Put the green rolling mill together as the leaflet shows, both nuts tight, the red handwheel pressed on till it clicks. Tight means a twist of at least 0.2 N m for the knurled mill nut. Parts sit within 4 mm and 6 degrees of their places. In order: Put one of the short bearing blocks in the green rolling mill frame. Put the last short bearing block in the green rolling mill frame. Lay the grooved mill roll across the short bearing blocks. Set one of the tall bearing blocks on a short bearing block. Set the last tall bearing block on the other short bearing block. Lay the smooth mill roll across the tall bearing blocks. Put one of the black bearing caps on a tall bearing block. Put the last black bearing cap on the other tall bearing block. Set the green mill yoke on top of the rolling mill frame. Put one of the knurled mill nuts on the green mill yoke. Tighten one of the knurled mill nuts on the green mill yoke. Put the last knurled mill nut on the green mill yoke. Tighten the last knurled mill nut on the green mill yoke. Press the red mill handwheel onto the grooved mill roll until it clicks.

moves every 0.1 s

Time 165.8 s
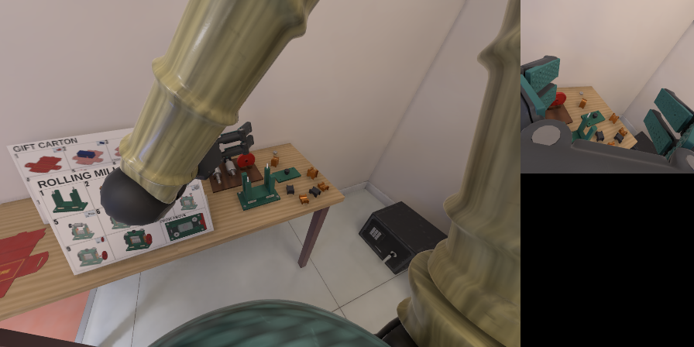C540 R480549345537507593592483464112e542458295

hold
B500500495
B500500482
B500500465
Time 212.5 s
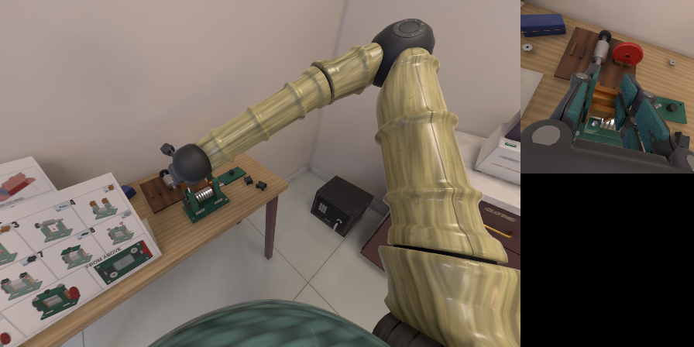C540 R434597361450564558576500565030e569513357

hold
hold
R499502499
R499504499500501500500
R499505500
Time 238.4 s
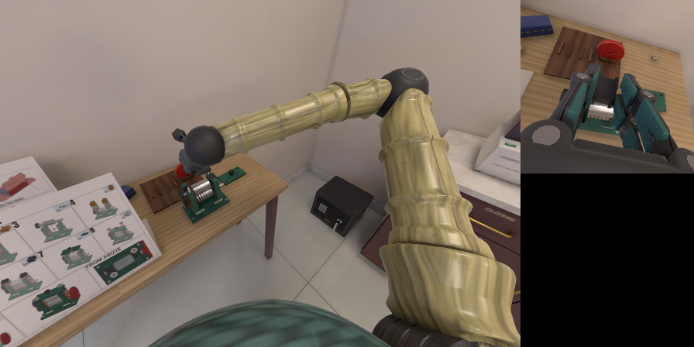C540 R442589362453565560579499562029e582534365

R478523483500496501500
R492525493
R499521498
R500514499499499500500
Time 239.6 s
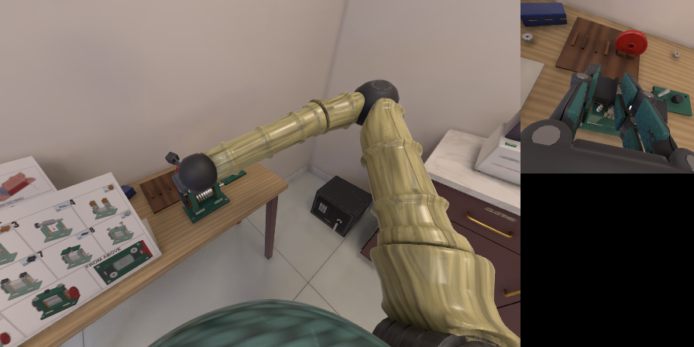C540 R437602358450565558576500565029e574541368

R500506500
R500507500
R500509499
R500511500
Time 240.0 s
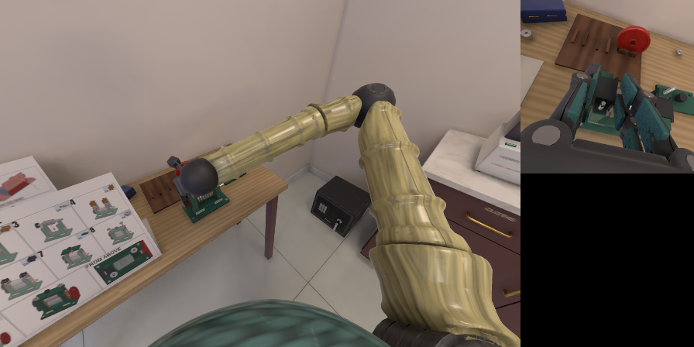C540 R436606357450565558576500565029e574543369

R500510500
R500508500
R500504500
hold
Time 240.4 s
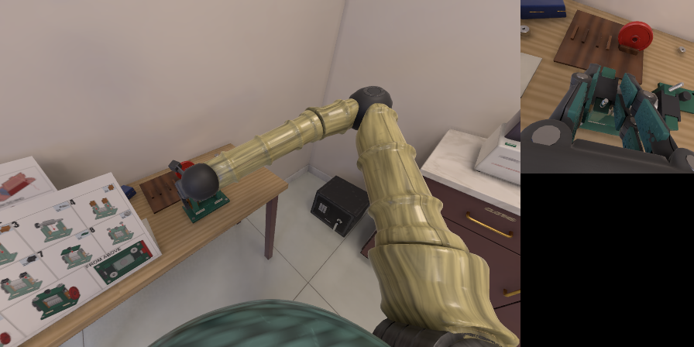C540 R436608357450565558576500565029e573545370

R500501501
hold
R500501501500500500512
hold
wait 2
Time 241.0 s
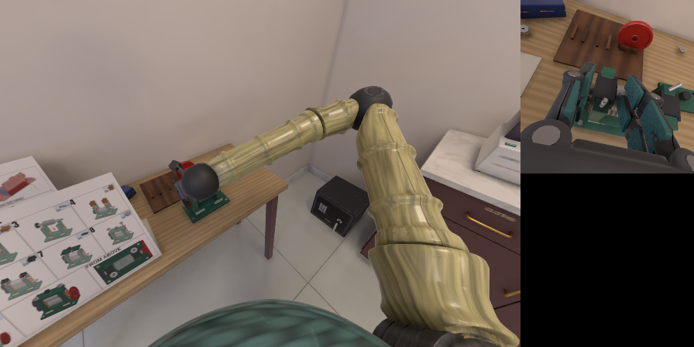C540 R437608357450565558576500565041e573545370

R499499500
R499490500
R501479502500500500538
R508474514500501500500
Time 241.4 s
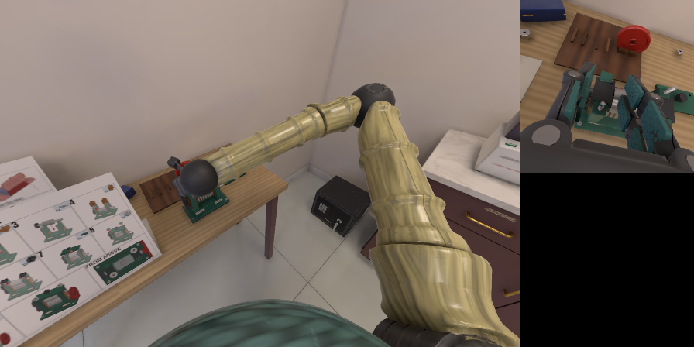C540 R437604358451565558576500565042e574542369

R516475528500503500500
R522480538500504500500e534499492
R523485542501504500500e534502492
R524490544501503501500e533504491
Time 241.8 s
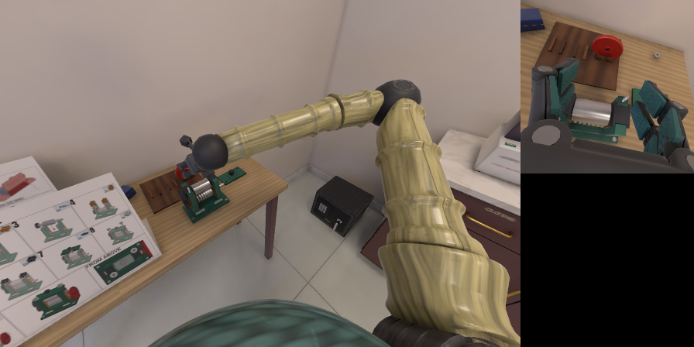C540 R445595373453565560579500561079e587540365

R525493544501504501500e532505491
R525496544500504500500e528507492
R525499545500504500500
R523505544501504500500
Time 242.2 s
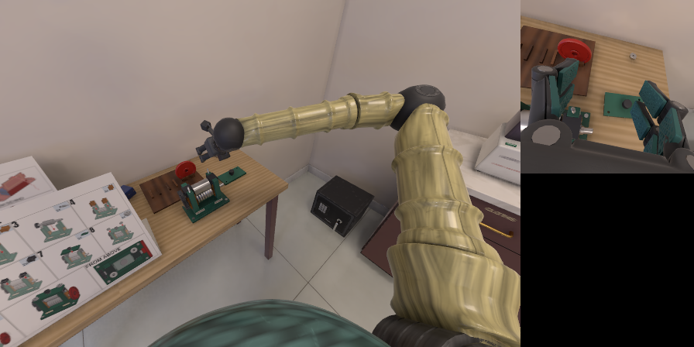C540 R456593392456564563582500557080e600543361

R522513543501504500500
R519524539501504501500
R515533532501504501500
R510542522501505500500
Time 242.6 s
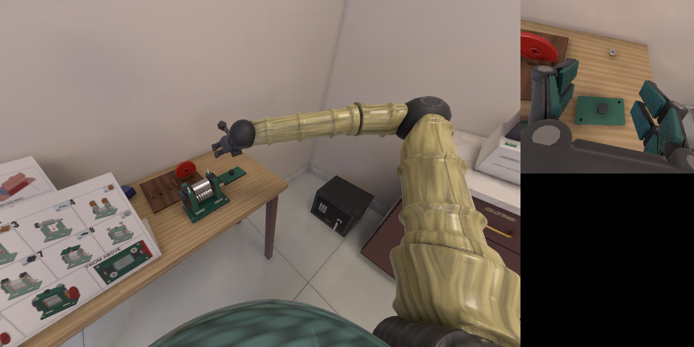C540 R464603409460563566585500552080e606550361

R504545513501504500500e496528508
R500543506501503500500
R500536503500503500500
R499524502
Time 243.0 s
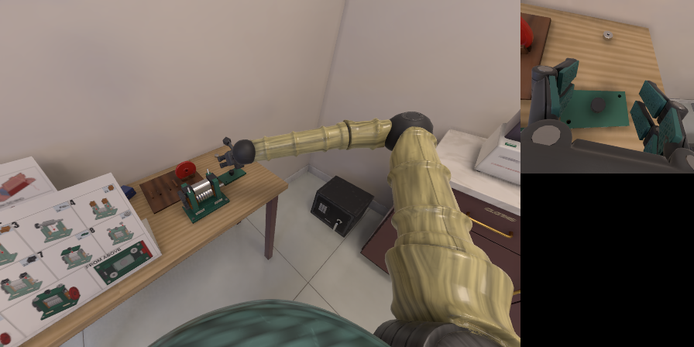C540 R465621413463563568588500547080e603560364

R498514501
R499507500
hold
R499500499
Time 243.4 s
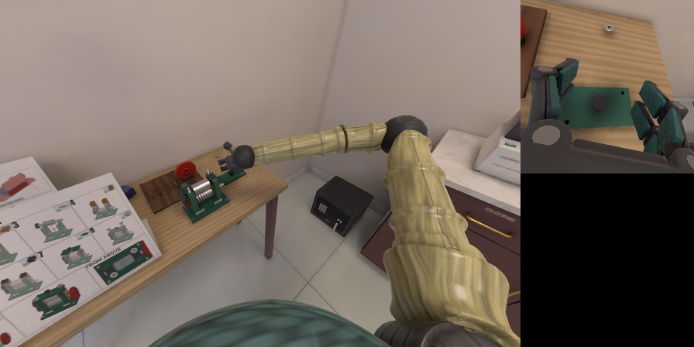C540 R465625414464563568588500547080e603562365

hold
hold
R500499500
hold
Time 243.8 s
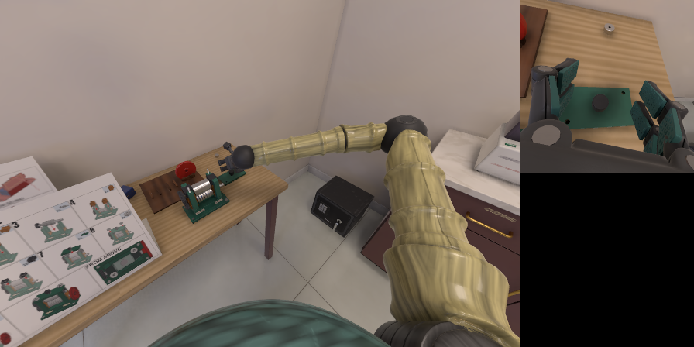C540 R465625413464563568588500547080e603562365

R500499500
R500499500
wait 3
R499507501501500500478
R499514502
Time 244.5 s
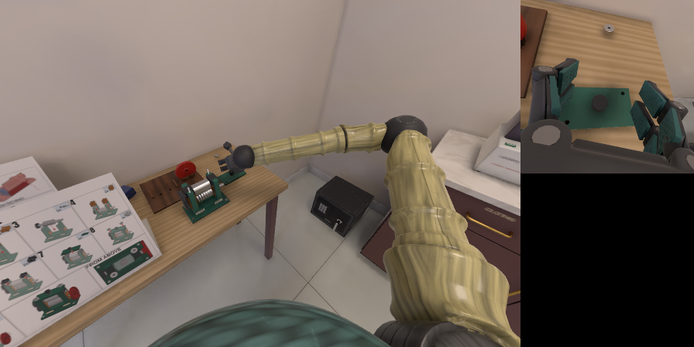C540 R465626414464563569588500547075e602563365

R498519502
R498519503500501501500
R498517503
R499513503
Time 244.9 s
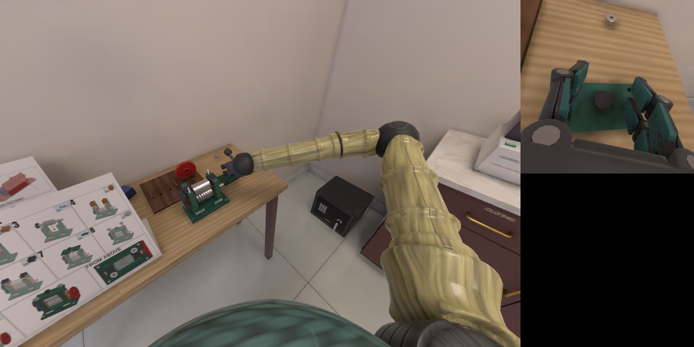C540 R464634415464562569589500546058e601568366

R500507501
R500502500
hold
R500500500500500499460
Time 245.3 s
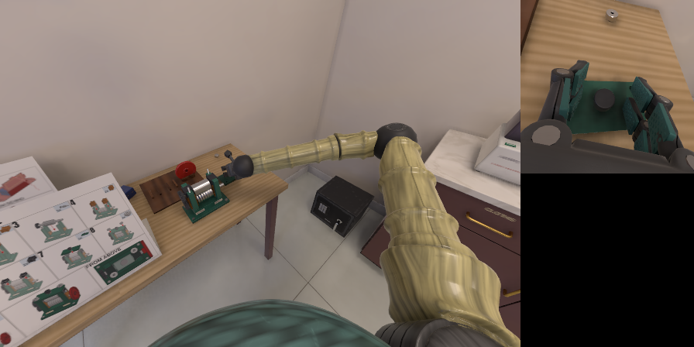C540 R464636415464562569589500546058e601569366

R500500500500500499460
R500499500500500500460
R500499499500500500475
hold
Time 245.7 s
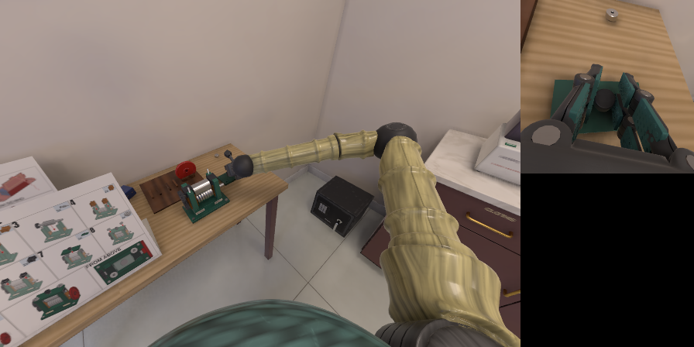C540 R464636415464563569589500546025e600568366

hold
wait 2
R500488500
R500475500
R499459498e505480496
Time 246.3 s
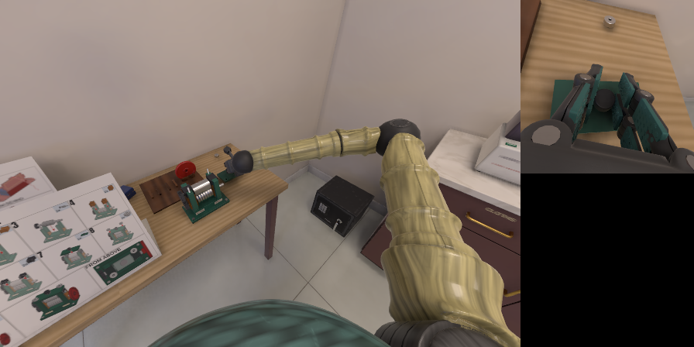C540 R464630415464563569589500546025e601566366

R499449496
R497445493
R494445489
R491448481500501501500
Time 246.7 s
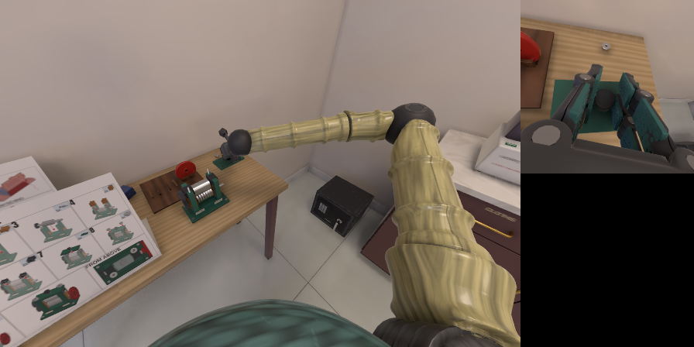C540 R463608412464563569589500546025e602554363

R488451474
R485457468e487478499
R482462464500500500500e484478500
R480468460
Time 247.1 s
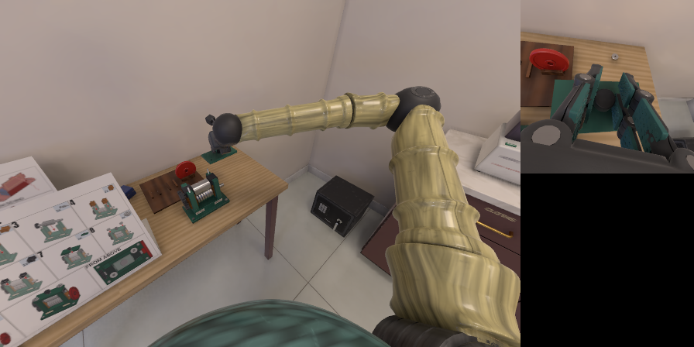C540 R457591398465563569589500545025e597543363

R480471457
R479477454500501500500
R478483453
R477493453
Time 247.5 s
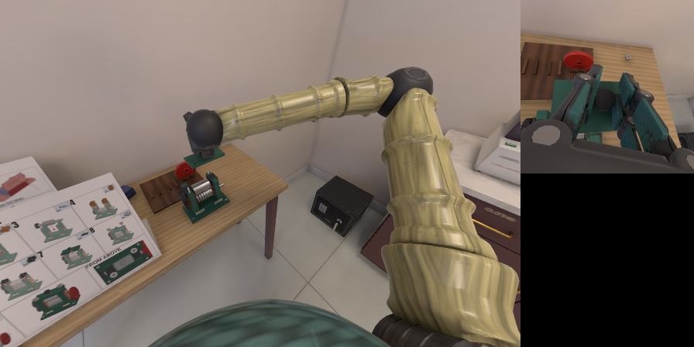C540 R448583379465563569590500544025e586533363

R479505457
R487517472e476505507
R494523488499500500500
R499521497
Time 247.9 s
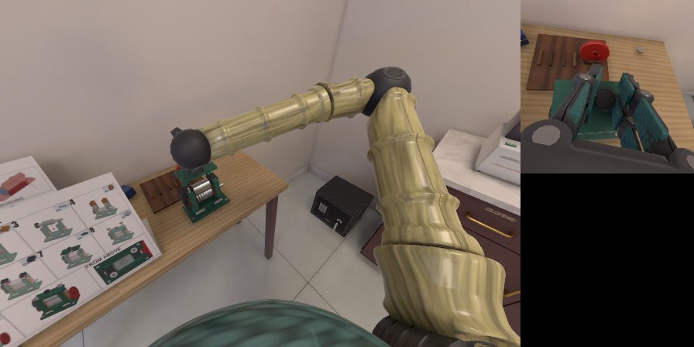C540 R443591369466564569590501544025e576533365

R500513499
R499505498
hold
hold
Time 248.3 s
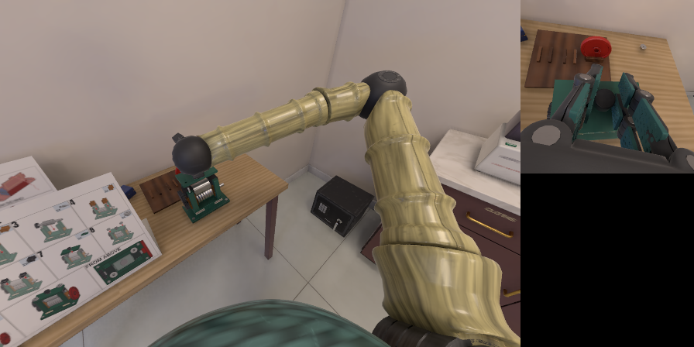C540 R443593369465564569590501544025e575535366

R501498499
hold
R501498499
hold
R501498499
hold
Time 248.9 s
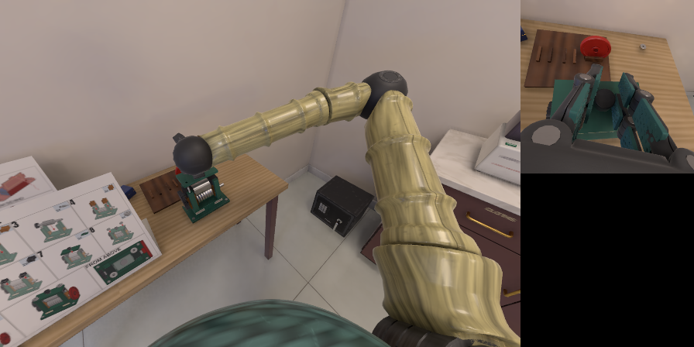C540 R443593369465564569590501544025e575535366

hold
hold
R499503499501501501500
R499506499
R499504499
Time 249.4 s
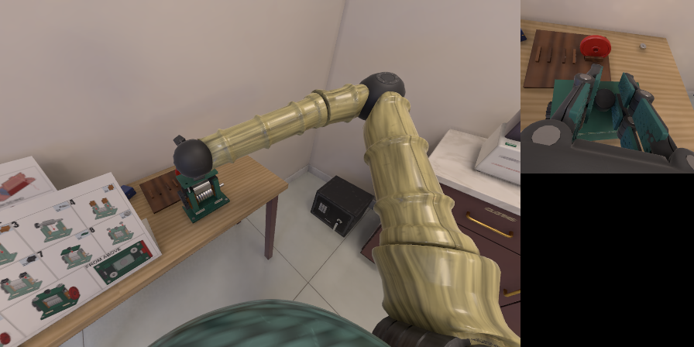C540 R443595369465563570590501544025e575536367

hold
hold
hold
hold
hold
